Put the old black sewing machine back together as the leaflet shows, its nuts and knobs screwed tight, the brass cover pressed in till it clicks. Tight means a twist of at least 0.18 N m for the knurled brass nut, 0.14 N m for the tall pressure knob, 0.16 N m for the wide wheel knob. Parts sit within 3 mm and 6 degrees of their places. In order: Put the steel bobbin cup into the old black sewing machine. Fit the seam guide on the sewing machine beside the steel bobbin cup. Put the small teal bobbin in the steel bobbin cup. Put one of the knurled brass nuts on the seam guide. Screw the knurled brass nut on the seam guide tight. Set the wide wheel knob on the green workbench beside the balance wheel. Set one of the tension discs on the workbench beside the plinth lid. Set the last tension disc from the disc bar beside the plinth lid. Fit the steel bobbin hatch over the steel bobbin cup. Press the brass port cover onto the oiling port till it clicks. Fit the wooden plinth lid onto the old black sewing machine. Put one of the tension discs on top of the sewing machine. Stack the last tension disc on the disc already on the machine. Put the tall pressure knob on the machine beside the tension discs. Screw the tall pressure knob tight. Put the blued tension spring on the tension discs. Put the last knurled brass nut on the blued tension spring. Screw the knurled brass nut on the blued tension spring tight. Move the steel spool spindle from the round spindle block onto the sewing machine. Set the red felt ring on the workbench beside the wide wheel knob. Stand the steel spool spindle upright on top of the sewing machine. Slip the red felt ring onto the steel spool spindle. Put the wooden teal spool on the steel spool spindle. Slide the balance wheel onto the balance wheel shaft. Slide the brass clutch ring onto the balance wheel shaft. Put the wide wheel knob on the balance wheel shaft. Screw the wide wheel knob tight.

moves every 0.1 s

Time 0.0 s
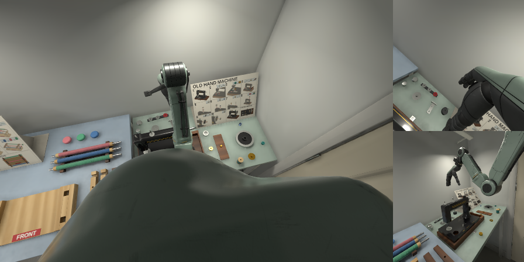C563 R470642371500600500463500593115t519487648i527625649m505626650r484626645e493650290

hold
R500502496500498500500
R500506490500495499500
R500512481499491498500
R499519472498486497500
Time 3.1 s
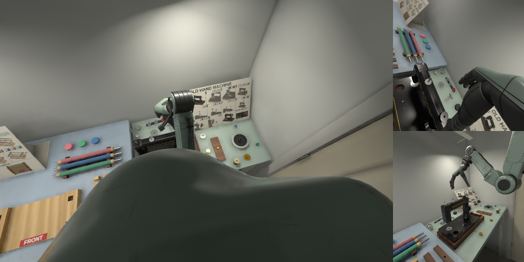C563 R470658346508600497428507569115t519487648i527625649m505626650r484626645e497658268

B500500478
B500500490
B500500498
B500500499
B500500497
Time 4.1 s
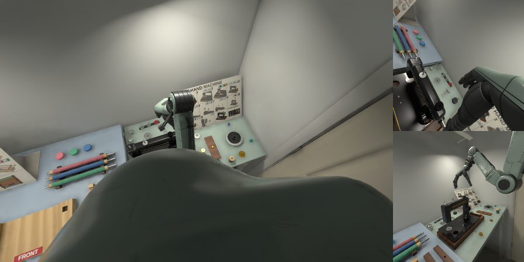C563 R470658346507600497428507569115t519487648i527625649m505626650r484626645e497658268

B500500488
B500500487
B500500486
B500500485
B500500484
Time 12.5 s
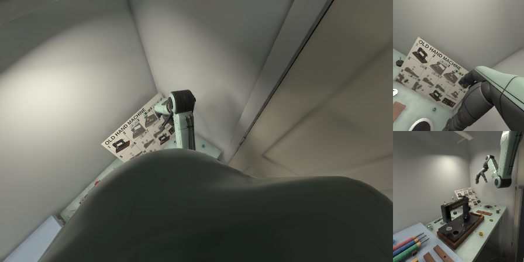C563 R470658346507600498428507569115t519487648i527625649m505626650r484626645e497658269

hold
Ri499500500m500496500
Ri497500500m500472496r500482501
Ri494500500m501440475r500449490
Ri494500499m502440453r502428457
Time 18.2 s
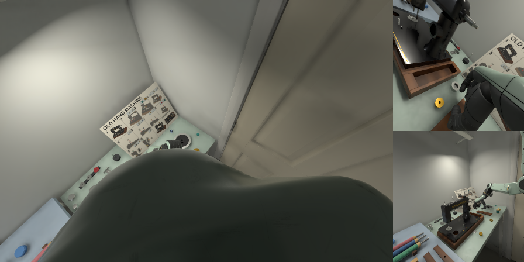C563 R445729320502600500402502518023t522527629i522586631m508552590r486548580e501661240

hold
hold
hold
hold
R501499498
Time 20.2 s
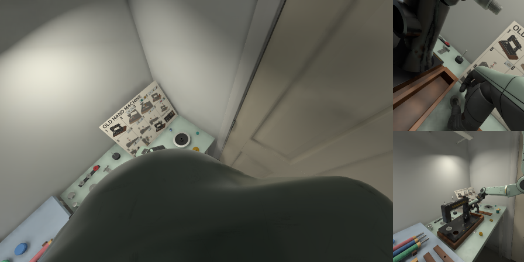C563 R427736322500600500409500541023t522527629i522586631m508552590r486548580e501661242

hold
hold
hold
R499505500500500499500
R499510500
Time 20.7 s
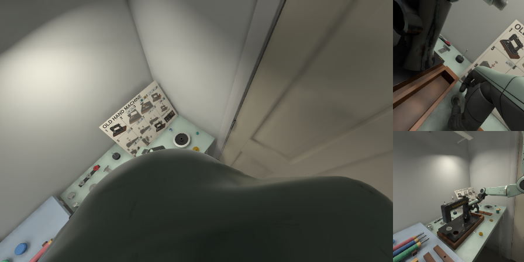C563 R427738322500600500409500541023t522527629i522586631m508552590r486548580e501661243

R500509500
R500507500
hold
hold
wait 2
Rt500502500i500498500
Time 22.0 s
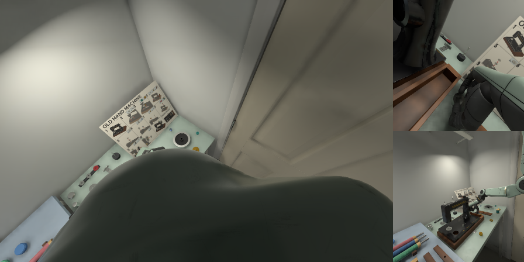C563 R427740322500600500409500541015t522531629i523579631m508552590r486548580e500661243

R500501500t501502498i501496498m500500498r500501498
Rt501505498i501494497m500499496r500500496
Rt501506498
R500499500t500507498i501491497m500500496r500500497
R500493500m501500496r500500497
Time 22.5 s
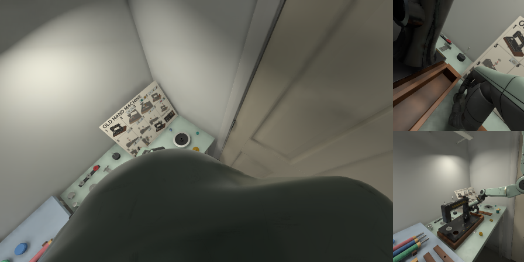C563 R427740322500600500409500541015t523531629i523579631m508552585r486548575e500661243

R499484500500499500500t500507497m501500496r500500497
R497470500501494500500m500500496r500501497
R494458500503487500500m500500496r500501497
R490449498506481499500
R486444497509478498500m500501497r500501497
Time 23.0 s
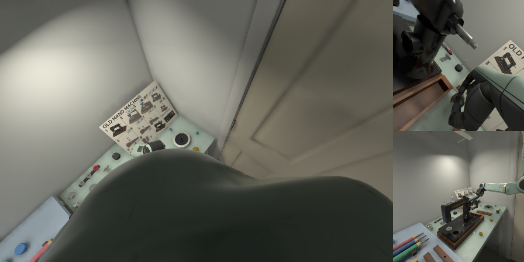C563 R424722322500600506403499525015t523531629i523579631m508552579r486549571e500661243

R484442494511477498500
R484442491512478498500
R485442486512481498500m500502498r500502498
R487444482510486498500
R490448474505496500500
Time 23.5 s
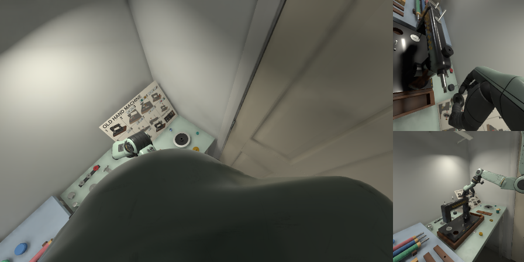C563 R417693318498596527400501490016t523531629i523579631m508554576r486552568e499661246

R494452466501506501500
R497460460497515502500
R500469458494521502500
R501479459492524503500
R501489462491524503500
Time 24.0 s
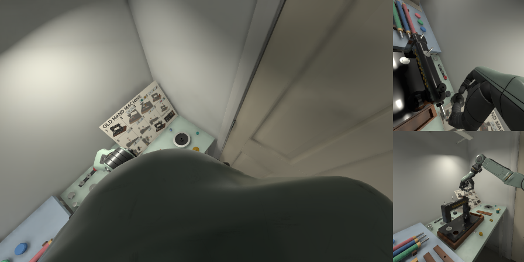C563 R415671298502597524401499513016t523531629i523579631m508555575r486552567e505661242

R500496464490524502500
R500501466490524502500
R499505466491524503500
R499509467492524503500
R498510468493524503500
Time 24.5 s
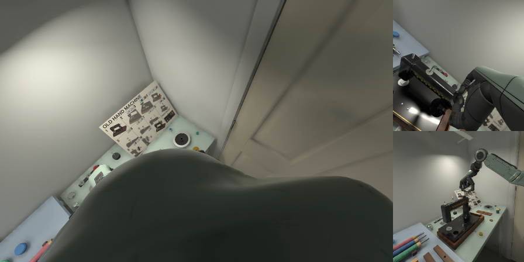C563 R416671275504600505420500560016t523531629i523579631m508555575r486552567e511660242

R497512469493524503500
R496514470494524503500
R495515470495524504500
R493517470496525505500
R491520471496525505500t499507497
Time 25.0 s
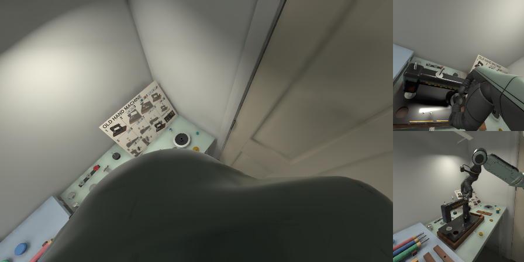C563 R413679258495600495456502590016t523531629i523579631m508555575r486552567e509660247

R490522471497525504500
R487528470497525504500
R483534470497526504500
R481537473498523502500
R479538477498518499500
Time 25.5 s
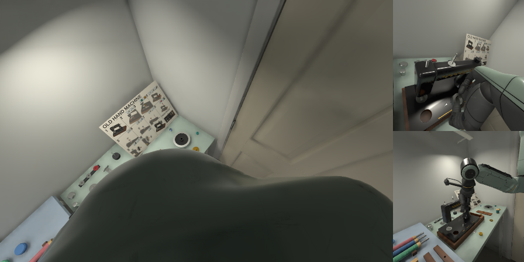C563 R405696242486599496502504600016t522531629i523579631m508555575r486552567e494661243

R479539481499512496500
R479539487500504493500
R479539491501498492500
R483536495502496493500
R488530498501495495500
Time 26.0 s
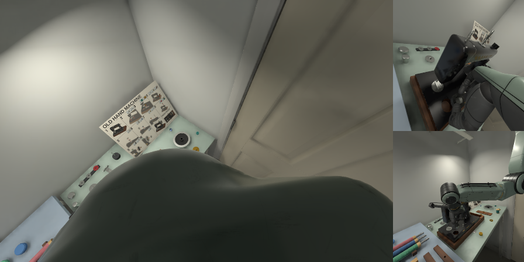C563 R394718235497600500511501599016t522531630i523579631m508555575r486552567e477658236

R493521500500496497500
R498512500500498499500
R500505500
R501501500
hold
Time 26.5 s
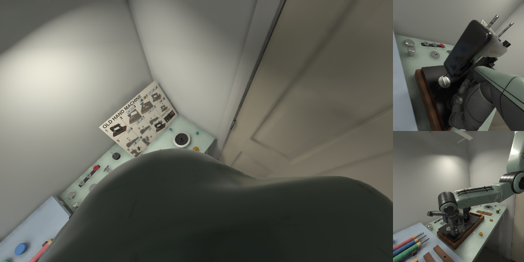C563 R392725234500600500507500600016t522531630i523579631m508555575r486552567e474657235

hold
hold
R500501500500500501500
R501503500499500503500
R501504500499500504500
R501504500
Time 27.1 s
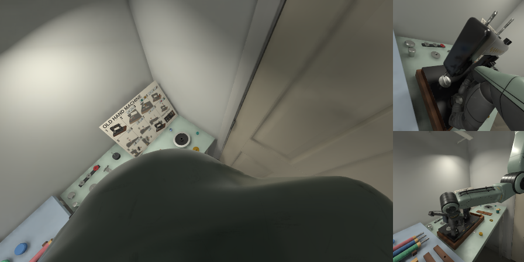C563 R392726234496600499507501600016t522531630i523579631m508555575r486552567e476658236

R500505500
R500505500
R500505500
R500505500
R500504500
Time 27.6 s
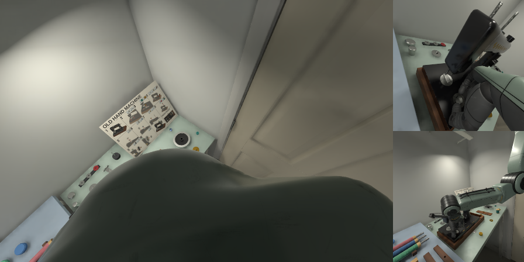C563 R392729234496600499507501600016t522531630i523579631m508555575r486552567e476658236

hold
hold
Rt499504498i501495498
Rt500501500i500499500
Rt500499500i500501500
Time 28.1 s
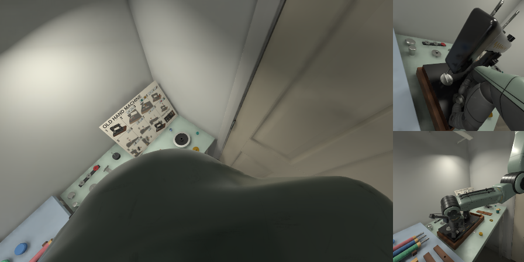C563 R392729234496600499507501600016t522531630i523579631m508555575r486552567e476658236

R501498501
R501491500t500498500i500502500
R502482499500502501500t500497500i499505500m500499505r500498504
R505469497499508504500t500495499i499506499m500498508r500498506
R508457495499513509500t500497499m500498509r500499506
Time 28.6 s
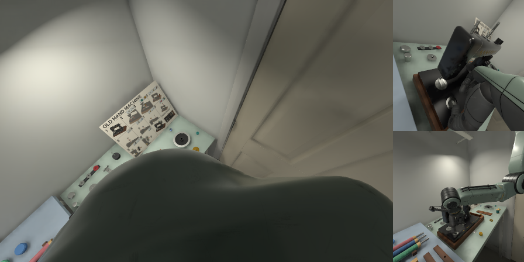C563 R394718233491600498515503599023t522527629i522585631m508553582r486550572e478658236

R506449494500512514500m500500507r500499507
R504446495502508518500m500500505r500499506
R500445498503504520500t500501500m500500504r500499505
R495444501505501519500
R485447507507501515500
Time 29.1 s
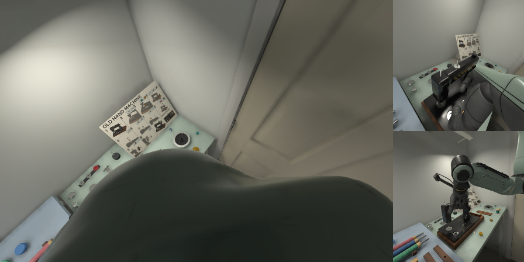C563 R392688233458591505523505597023t522527629i522586630m508552589r486549579e485660238

R476453514509502510500
R465463522508504504500
R456474528505506499500
R453489533499506494500
R455503537494506490500
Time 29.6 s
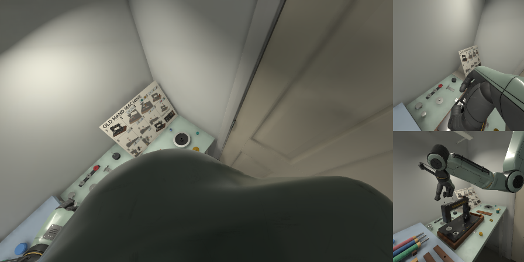C563 R374674246458590515530498595023t522527629i522586630m508552589r486549580e468655234

R464517542493504485500
R476528545493501482500
R486535545494500482500
R493536541495499484500
R497531533496499487500
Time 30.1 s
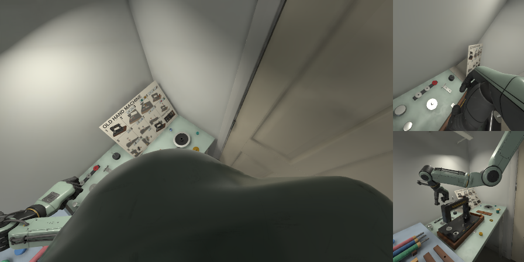C563 R362691270492600504533499594023t522527629i522586630m508552589r486549580e447646241

R498524525498499491500
R499515516499500495500
R500508508499500498500
R500503503
hold
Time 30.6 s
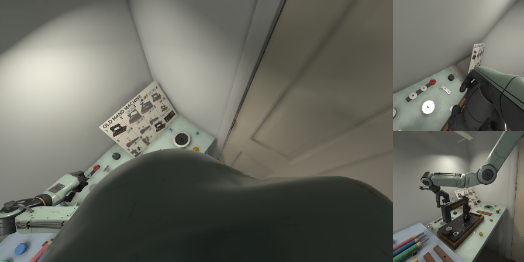C563 R362697276499600502533499594023t522527629i522586630m508552589r486549580e443644245

R500500500500500500500
hold
hold
B507500500
B521500500
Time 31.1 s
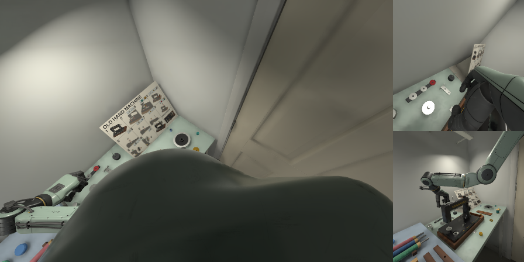C563 R362697277499600502533498594023t522527629i522586630m508552589r486549580e442644245

B534500500
B542500500
B544500500
B539500500
B528500500
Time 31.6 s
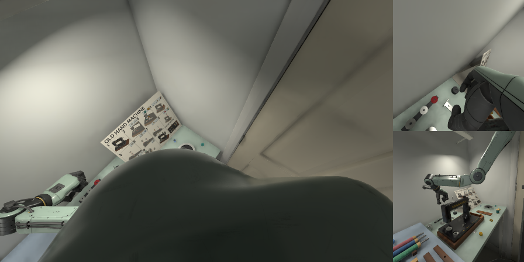C563 R362697275499600501533499594023t522527629i522586630m508552589r486549580e444644242

B513500500
hold
hold
hold
hold
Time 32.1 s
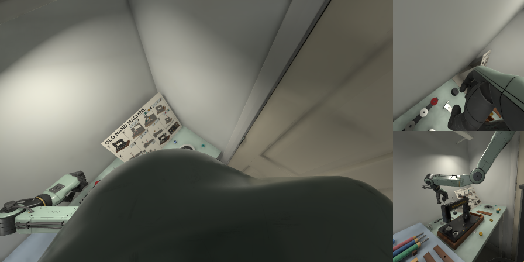C563 R362697276499600502533499594023t522527629i522586630m508552589r486549580e442644246

hold
hold
hold
hold
hold
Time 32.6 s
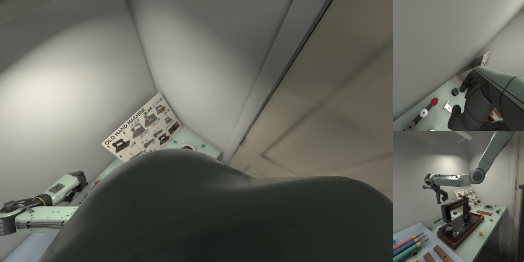C563 R362697276499600502533499594023t522527629i522586630m508552589r486549580e442644245

R503507502500501499500t500501500i500499500
R507515504499503499500t501504500i501496500
R512526506499505498500t501505500i501495500
R516536507499506498500t500504500i500495500
R519543509498507499500
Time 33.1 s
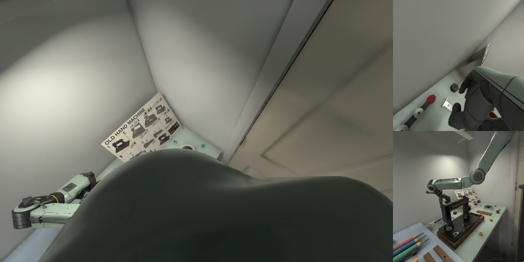C563 R368710279502600500540499592015t522532629i523580630m508552589r486549580e444644246

R521547511497508500500t500501500i500498500
R519548512499507501500t500501500
R516544513501505501500t500498500
R510535510503502501500t500501499i500496499m500500499r500500499
R505525505504499500500t500501500i500500501m499500500r500499500
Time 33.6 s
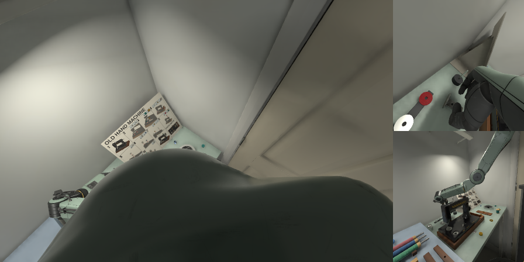C563 R376734285501600501548499588013t522533628i523577630m508552589r486549579e444645249

R501515502t500503499i500498499m500500499r500500499
R500508500t500501500i500502500m500500501r500500501
R500503500i500501500
hold
hold
hold
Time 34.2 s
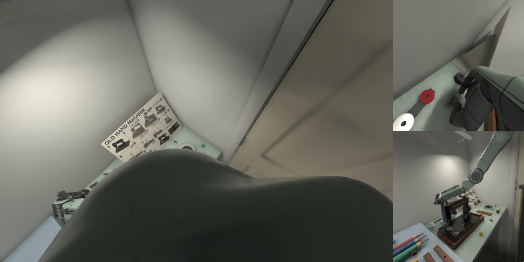C563 R376737285501600502548497588012t522534628i523579630m508552590r486549580e442643249

R500500500
hold
hold
R500504500
R500508500
R499511500
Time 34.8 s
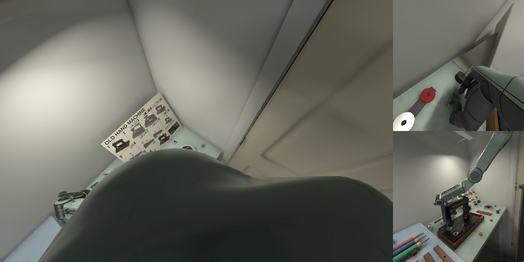C563 R376740285501600502548497588012t522534628i523579630m508552590r486549580e440642249

R499511500
R500508500
R500505500
hold
hold
R500500500
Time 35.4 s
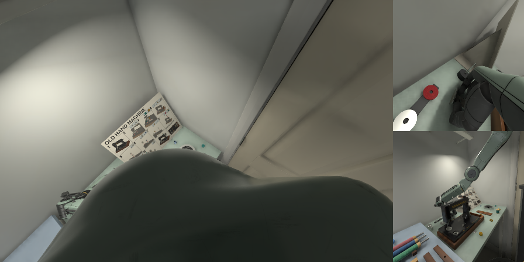C563 R376743285501600502548497588012t522534628i523579630m508552590r486549580e436638250

hold
hold
Rt500501500i500499500
Rt500505500i500495500
hold
Ri501495500
